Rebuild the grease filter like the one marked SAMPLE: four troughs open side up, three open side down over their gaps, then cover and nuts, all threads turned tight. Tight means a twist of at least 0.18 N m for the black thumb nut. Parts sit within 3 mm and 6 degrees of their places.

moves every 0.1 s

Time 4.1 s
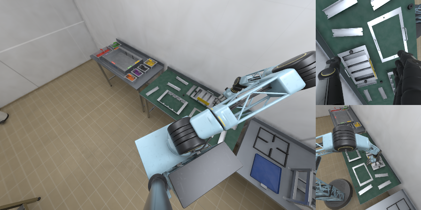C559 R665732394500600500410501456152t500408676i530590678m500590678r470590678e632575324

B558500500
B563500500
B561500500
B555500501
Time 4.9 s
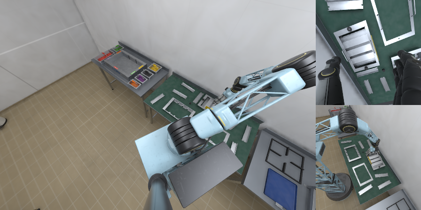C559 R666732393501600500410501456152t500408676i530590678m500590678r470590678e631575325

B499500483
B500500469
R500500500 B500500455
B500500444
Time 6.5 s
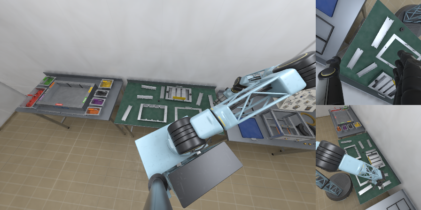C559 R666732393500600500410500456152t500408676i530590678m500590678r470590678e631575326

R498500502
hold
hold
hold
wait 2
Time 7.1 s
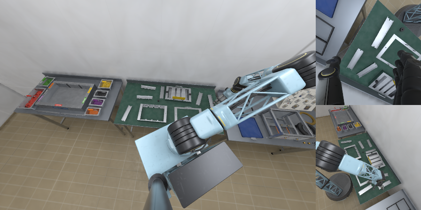C559 R666732394501600500410501456152t500408676i530590678m500590678r470590678e631575326

hold
Re499501498
hold
R499499500e498502497
Re498502497
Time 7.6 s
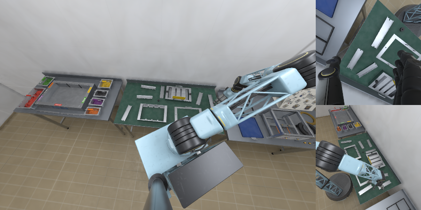C559 R666730394501600500410501456152t500408676i530590678m500590678r470590678e631574325

Re498504496
R501499499e497503496
Re497504496
Re497505495
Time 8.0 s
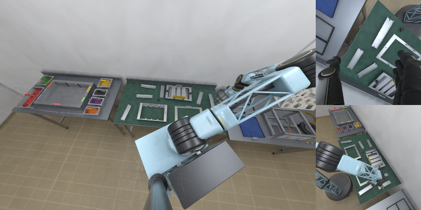C559 R666725394501600500410501456152t500408676i530590678m500590678r470590678e630571324

Re497505495
Re496506495
Re495506495
Re495507494
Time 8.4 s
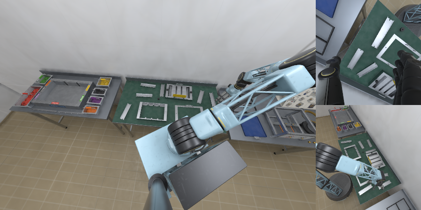C559 R666720394501600500410501456152t500408676i530590678m500590678r470590678e628568322

Re495507494
Re495508493
R500499500e495509493
Re494509493
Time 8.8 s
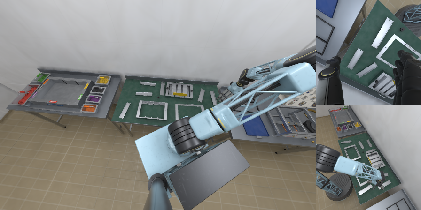C559 R666711394501600500410501456152t500408676i530590678m500590678r470590678e626562320

Re494509493
Re494510494
Re494510494
Re493510494
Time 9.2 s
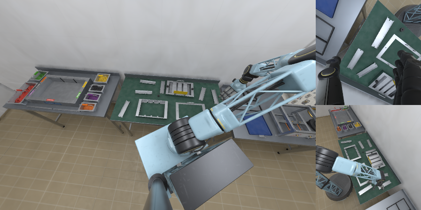C559 R666702394501600500410501456152t500408676i530590678m500590678r470590678e623557317

Re493511494
Re493511493
Re494512493
Re493512494
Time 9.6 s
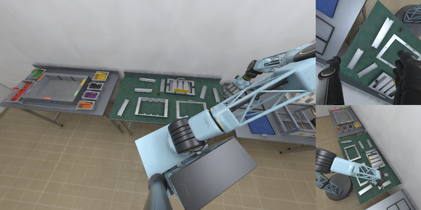C559 R666693393501600500410501456152t500408676i530590678m500590678r470590678e621552314

Re493512494
Re493512494
Re493512494
Re493512495
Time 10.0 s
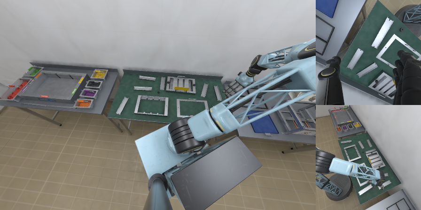C559 R666684394501600500410501456152t500408676i530590678m500590678r470590678e618547312

Re493513495
Re493513495
Re493513495
Re493513495
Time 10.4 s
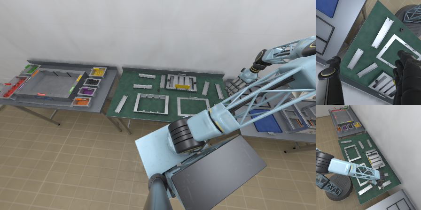C559 R666675394501600500410501456152t500408676i530590678m500590678r470590678e615544310

Re493514495
Re493514495
Re493514496
Re493514496
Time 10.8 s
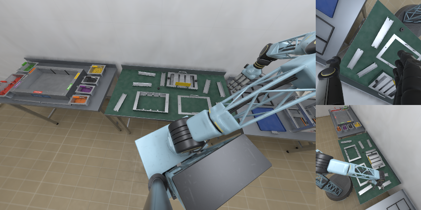C559 R666666394501600500410501456152t500408676i530590678m500590678r470590678e612540308

R500501500e493515496
Re493515496
Re493515496
Re493515496
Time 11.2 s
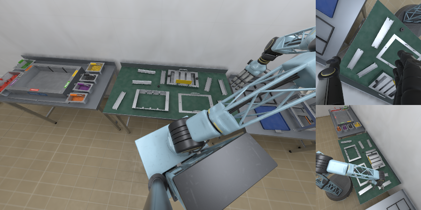C559 R666659394501600500410501456152t500408676i530590678m500590678r470590678e609538306

Re493515496
Re494513497
Re495511498
Re496510498
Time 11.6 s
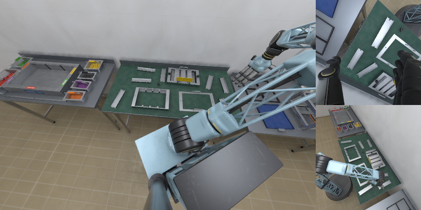C559 R666650394501600500410501456152t500408676i530590678m500590678r470590678e606535305

Re496510498
Re497509498
Re497508499
R500501500
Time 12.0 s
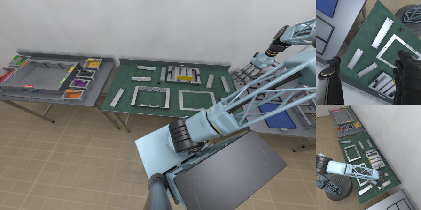C559 R666645394501600500410501456152t500408676i530590678m500590678r470590678e605533304

Re498506499
hold
Re498505499
hold
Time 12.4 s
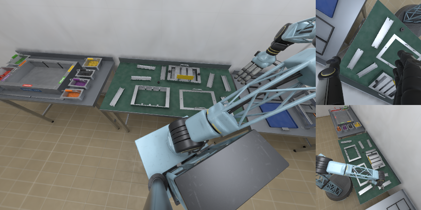C559 R666642394501600500410501456152t500408676i530590678m500590678r470590678e604532304

hold
hold
hold
Rt500497496i500501498m500501498r500501498
Rt500500499i500491503m500491503r500491503
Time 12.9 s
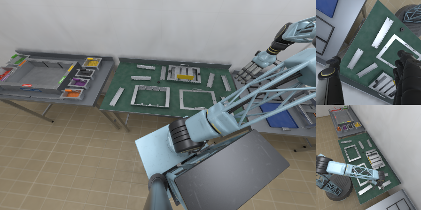C559 R666642394501600500410501456152t500408676i530590678m500590678r470590678e604532304

Rt500524508i500481506m500481506r500481506
Rt500529509i500481505m500481505r500481505
Rt500530508i500481504m500481504r500481504
Rt500523505i500480503m500480503r500480503
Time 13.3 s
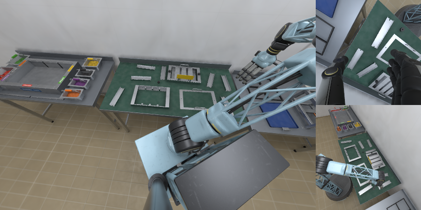C559 R666642394501600500410501456115t500431683i530570683m500570683r470570683e604532304

Rt500518502i500480502m500480502r500480502
Rt500514501i500480501m500480501r500480501
Rt500510500i500480500m500480500r500480500
Rt500510499i500483499m500483499r500483499
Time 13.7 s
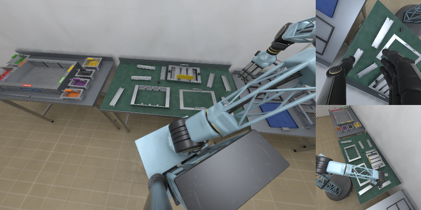C559 R666642394501600500410501456074t500449685i530545685m500545685r470545685e604532304

Rt500511498i500487498m500487498r500487498
Rt500511497i500491498m500491498r500491498
Rt500511496i500493497m500493497r500493497
R500505503500501500500t500525492i500481494m500481494r500481494
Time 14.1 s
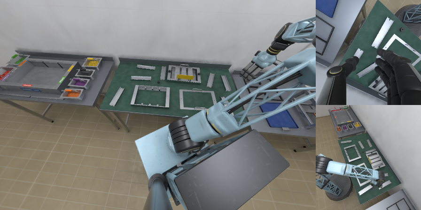C559 R666642394501600500410501456047t500461682i530531683m500531683r470531683e604532304

R501513509500504500500t500519493i500487495m500487495r500487495
R501525518500507500500t500511495i500493497m500493497r500493497
R501534526500510500500r500500499
R502541531500512500500
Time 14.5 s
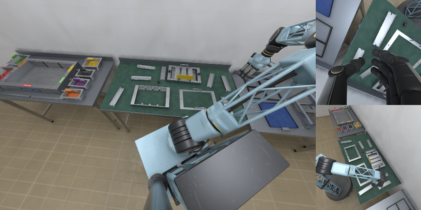C559 R666651400500600500407500464017t500478676i530519678m500519678r470519678e608537310

R503545534500514500500i500501500m500501500
R503548535500514500500
R502549535500514500500
R502549533500514499500
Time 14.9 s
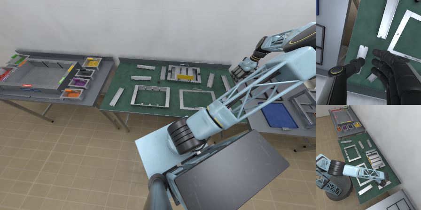C559 R667669413499600499402499482018t500478676i530520678m500520678r470519678e614550325

R502550531501514499500
R501548527501514499500e510534528
R501543522501512499500
R501535517501509499500
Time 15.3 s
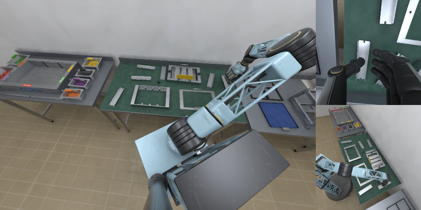C559 R668688425499600499400499501018t500478676i530520678m500520678r470519678e618563337

R501525513501505500500
R501518508500503500500
R502511504
R500506502
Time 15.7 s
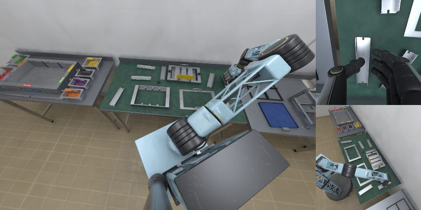C559 R669697428499600499400499506018t500478676i530520678m500520678r470519678e619569342

hold
R500500500
hold
hold
hold
